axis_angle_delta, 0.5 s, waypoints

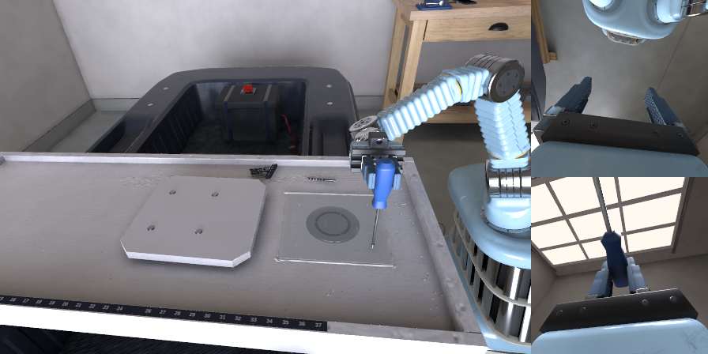R 451 -644 950, 98 -3 20, 3 100 1, 28. L 311 -32 961, 0 0 -100, 0 100 0, 94. Camera 925 -758 1298, -80 -14 -59, -13 99 -7

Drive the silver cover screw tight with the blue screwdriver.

right position: 0.1 0.1 0.0; rotation: -0.02 0.01 1.00 14.9; gripper: 0.0
left position: 0.0 0.0 0.0
